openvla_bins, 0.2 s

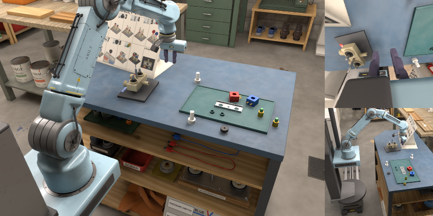R 23 -207 1182, 3 81 58, 93 19 -31, 24. Base. Camera 675, -3 -80 -59

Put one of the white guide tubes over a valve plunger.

162 130 143 128 128 128 87 128 128 128
